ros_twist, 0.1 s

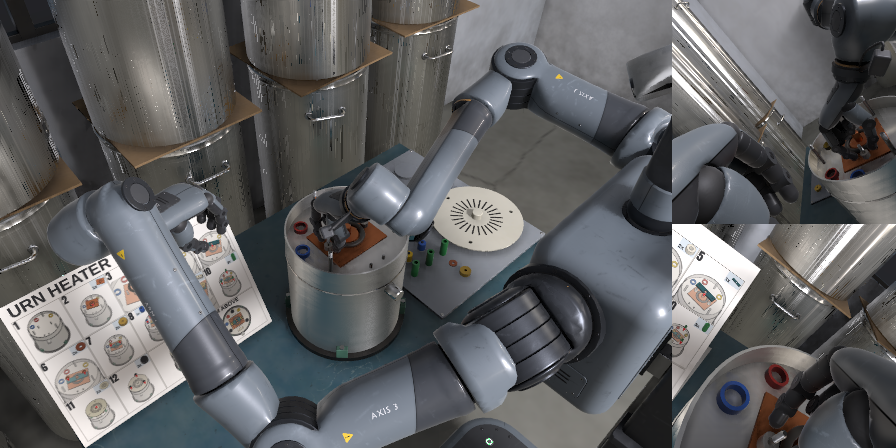R 481 153 245, 3 -1 -100, 99 -16 3, 12, tips 16 26 123, 25 64 125, 6 45 64, -14 43 56. L 523 367 373, 10 -33 -94, -26 90 -35, 20, tips 17 -29 123, 25 -65 125, 6 -65 124, -14 -66 121. Base. Camera -51 624 991, 52 -48 -70, -67 -74 0

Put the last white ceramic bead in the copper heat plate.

right_twist: {linear: {x: -0.001, y: 0.000, z: 0.147}, angular: {x: 0.00, y: 0.00, z: 0.00}}
right_gripper: {position: 0.011}
right_thumb: {thumb_x: -0.004, thumb_y: 0.016, thumb_z: 0.010}
right_index: {index_x: 0.000, index_y: 0.000, index_z: 0.000}
right_middle: {middle_x: 0.000, middle_y: -0.011, middle_z: 0.040}
right_ring: {ring_x: -0.002, ring_y: -0.011, ring_z: 0.030}
left_twist: {linear: {x: 0.000, y: 0.000, z: 0.000}, angular: {x: 0.00, y: 0.00, z: 0.00}}
left_gripper: {position: 0.020}
left_thumb: {thumb_x: 0.000, thumb_y: 0.000, thumb_z: 0.000}
left_index: {index_x: 0.000, index_y: 0.000, index_z: 0.000}
left_middle: {middle_x: 0.000, middle_y: 0.000, middle_z: 0.000}
left_ring: {ring_x: 0.000, ring_y: 0.000, ring_z: 0.000}
cmd_vel: {linear: {x: 0.000, y: 0.000}, angular: {z: 0.00}}
